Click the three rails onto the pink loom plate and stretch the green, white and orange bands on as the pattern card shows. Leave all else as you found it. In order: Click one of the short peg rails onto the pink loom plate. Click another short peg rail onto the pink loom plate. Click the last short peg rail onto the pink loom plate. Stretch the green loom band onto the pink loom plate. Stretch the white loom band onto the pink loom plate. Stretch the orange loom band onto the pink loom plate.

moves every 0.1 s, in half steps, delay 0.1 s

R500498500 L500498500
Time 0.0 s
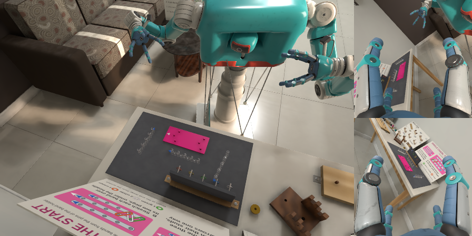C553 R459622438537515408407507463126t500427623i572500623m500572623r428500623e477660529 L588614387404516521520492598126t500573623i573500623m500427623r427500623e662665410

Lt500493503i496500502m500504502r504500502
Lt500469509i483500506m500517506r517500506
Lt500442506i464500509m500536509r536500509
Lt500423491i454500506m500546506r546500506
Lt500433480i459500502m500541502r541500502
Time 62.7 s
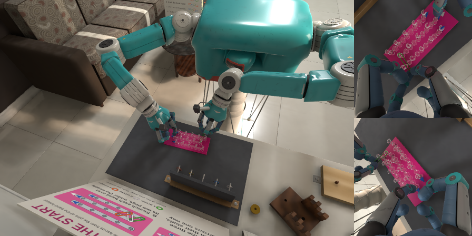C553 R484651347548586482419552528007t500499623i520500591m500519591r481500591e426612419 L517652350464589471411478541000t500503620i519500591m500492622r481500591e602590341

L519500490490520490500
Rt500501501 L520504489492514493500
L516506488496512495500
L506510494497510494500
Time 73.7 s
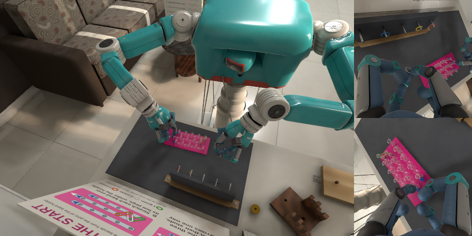C553 R484651347548586482419552528007t500499622i520500591m500519591r481500591e426612420 L523640324441578479423438486000t500503620i519500591m500492622r481500591e626613335

Rt500500501 L473500526569430505500
Rt500501501 L471500527566428501500
L470504529565428498500
Rt500501500 L470510529560430495500
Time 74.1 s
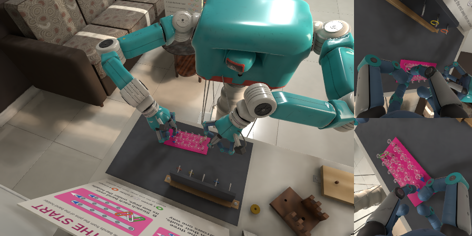C553 R485651347548586482419552528006t500500622i520500591m500519591r481500591e426612419 L517640331448585490449460424000t500503620i519500591m500492622r481500591e616615337

Rt500501501 L472518525554434494500
L477524519542444494500
L484530512532458493500
L491530504519476495500
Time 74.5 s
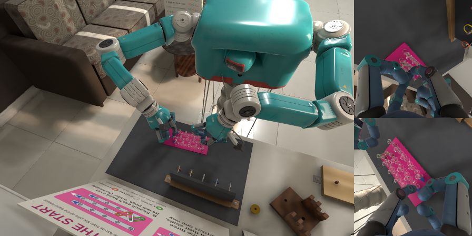C553 R485650347548586481419552528006t500500623i520500591m500519591r481500591e426612419 L512644336454589500489494401000t500503620i519500591m500492622r481500591e607617340

L496524500510488499500
L499514497
L499504497500500500500
hold
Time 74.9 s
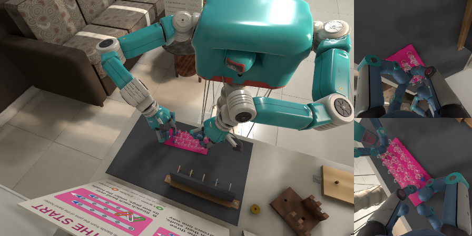C553 R485650347548586482419552528005t500501623i520500591m500519591r481500591e426612419 L512649337455589502497501400000t500503620i519500591m500492622r481500591e605620341

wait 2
L496504502
L495506509500502500500
Rt500499500 L495506513
L496502511
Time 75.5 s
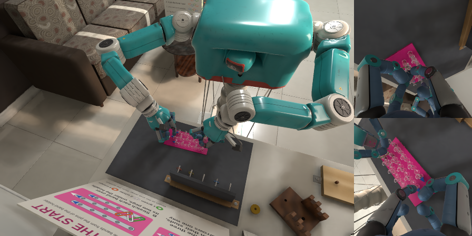C553 R484650347548586482419552528005t500501623i520500591m500519591r481500591e426612419 L511649338455589502497501400000t500503620i519500591m500492622r481500591e605620341

L496500511496504500500
L496500511491512500500
Rt500501501 L497498514479522500500
L497498517469532498500
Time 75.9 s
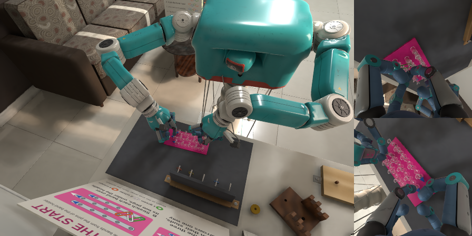C553 R484651347548586482419552528006t500500622i520500591m500519591r481500591e426612419 L511649341455589501492497400000t500503620i519500591m500492622r481500591e605620341

Rt500502500 L497496517464542495500
Rt500501501 L494496515461550492500
L492498514462552490500
L491498516463552488500
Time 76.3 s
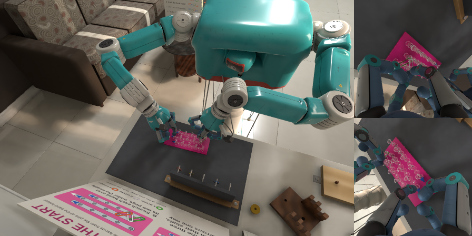C553 R485650347548586482419552528006t500500623i520500591m500519591r481500591e426612419 L511649345456590491463473411000t500503620i519500591m500492622r481500591e604616341

L490498513461552487500
Rt500499500 L490498513462552485500
L490498513466552483500
L489498512467550481500
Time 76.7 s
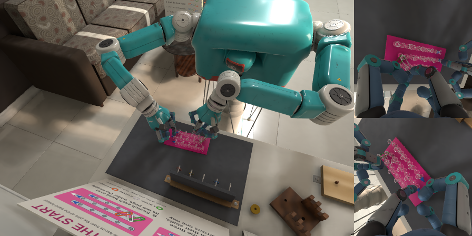C553 R484650347548586482419552528005t500501623i520500591m500519591r481500591e426612419 L509649348459590481431457443000t500503620i519500591m500492622r481500591e600610341

L489500512467548481500
L490502513470544483500
L493508512477536484500
L494514510483528486500
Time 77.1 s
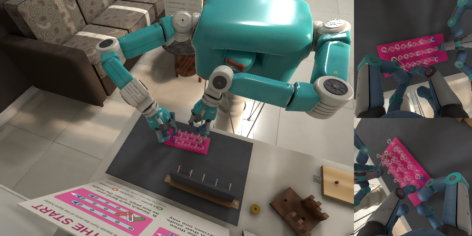C553 R484651347548586482419552528006t500500623i520500591m500519591r481500591e426612419 L507649350464589473411458482000t500503620i519500591m500492622r481500591e596604343

L499514506486522488500
L505510503489520491500
Rt500501501 L513504501492518493500
L518502497496514495500
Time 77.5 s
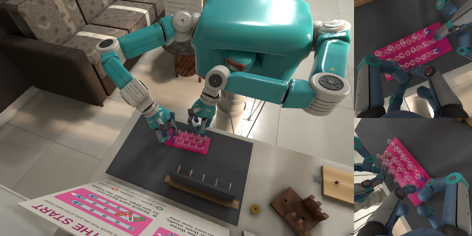C553 R484651347548586482419552528006t500500623i520500591m500519591r481500591e426612419 L508652352466589469406466504000t500503620i519500591m500492622r481500591e594603344

L521504496496512495500
L518508497497508494500
L508516498497502494500
L500520500496496495500
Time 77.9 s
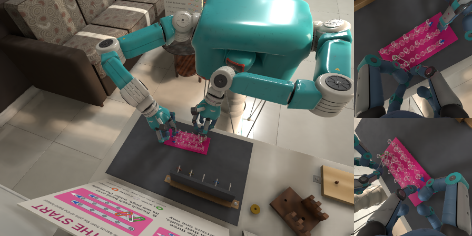C553 R485650347548586482419552528005t500501623i520500591m500519591r481500591e426612419 L512653351467589469406470514000t500503620i519500591m500492622r481500591e597602342

L492516502498482496500
L486506501501468498500
Rt500499500 L483502502502468501500
L486500501502474501500
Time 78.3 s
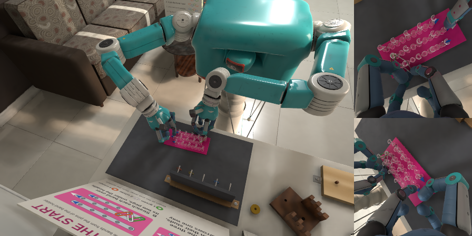C553 R484650347548586482419552528005t500501623i520500591m500519591r481500591e426612419 L511655352473589464404473504000t500503620i519500591m500492622r481500591e592603345

L491500500500484500500
Rt500500501 L496500500
Lt500497498
hold
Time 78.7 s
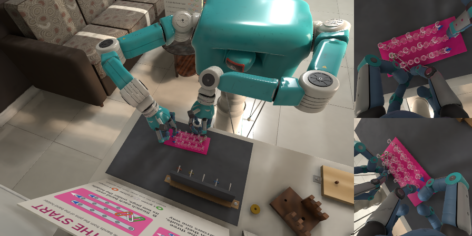C553 R485651347548586482419552528006t500500623i520500591m500519591r481500591e426612419 L509655352478589460404472492000t500503620i519500591m500492622r481500591e589603347

hold
Lt500510501m500493501
hold
Lt500508501
Lt500502500
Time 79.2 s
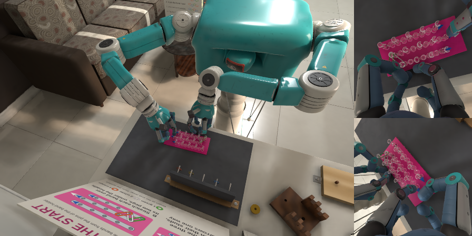C553 R484650347548586482419552528006t500500623i520500591m500519591r481500591e426612419 L509656352477589461404472492009t500511621i519500591m500488623r481500591e589603347

hold
Lm500499500
Lt500501500
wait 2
L501488503
L503474506500502500500
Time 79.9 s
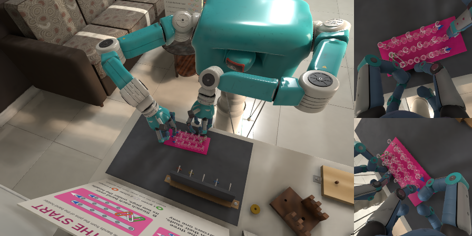C553 R484650347548586482419552528006t500500623i520500591m500519591r481500591e426612419 L509655352478589461404472492014t500512621i519500591m500485623r481500591e589603347

L502460504496514500500
L503454495488528498500
L501456473480546495500
L498460451470560492500
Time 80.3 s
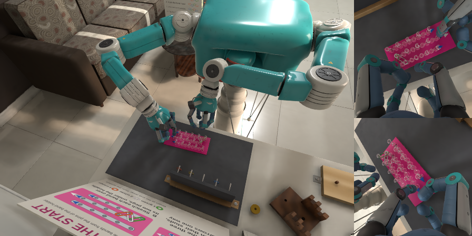C553 R484650347548586481419552528006t500500623i520500591m500519591r481500591e426612419 L510647352472587459404473508014t500512621i519500591m500485623r481500591e591598346

L496470438462568490500
L493478436458572490500
L491486435453572489500
L490490437450568487500
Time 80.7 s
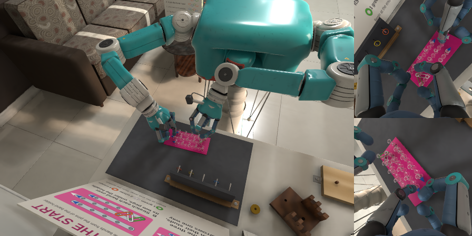C553 R484650347548586481419552528006t500500623i520500591m500519591r481500591e426612419 L509640340455576454420490560014t500512621i519500591m500485623r481500591e600592342

L487494437443564486500
L484498436442562485500
L480504434443556486500
L478506434445548487500
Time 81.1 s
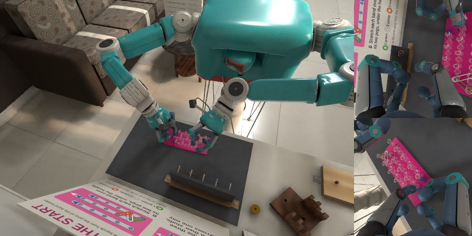C553 R484650347548586481419552528006t500500623i520500591m500519591r481500591e426612419 L506639326439561450457527586014t500512621i519500591m500485623r481500591e607590340

L474514448458534490500
L472518461470522492500
L474518473486512497500
L479514481496504500500
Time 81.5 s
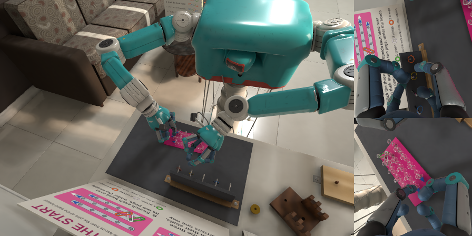C553 R484650347548586482419552528006t500500623i520500591m500519591r481500591e426612419 L500642316431551449480554582014t500512621i519500591m500485623r481500591e606592340

hold
L496504495
hold
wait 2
L491504492
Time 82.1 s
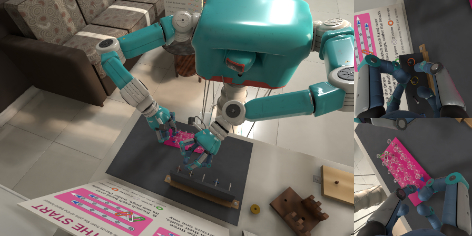C553 R484650347548586482419552528006t500500623i520500591m500519591r481500591e426612419 L498643315430551449480554582014t500512621i519500591m500485623r481500591e604594340

L484510488
L483514486
L485512487
L485510489
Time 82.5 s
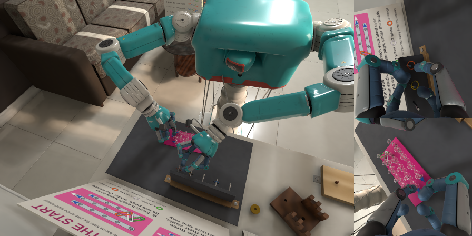C553 R484650347548586482419552528006t500500623i520500591m500519591r481500591e426612419 L496645313430551449480554582014t500512621i519500591m500485623r481500591e602595341

L487508490
hold
hold
Lm500498501
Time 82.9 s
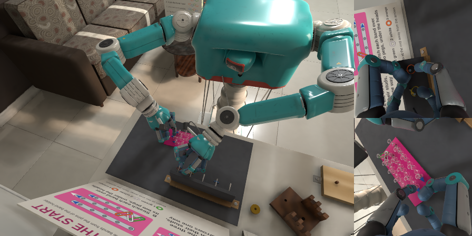C553 R484650347548586481419552528006t500500623i520500591m500519591r481500591e426612419 L494646312430551449480554582013t500512621i519500591m500486623r481500591e599597342

Lm500497501
Lt500491499
Lt500487497m500513496
hold
Lt500495499m500511497
Lt500497499
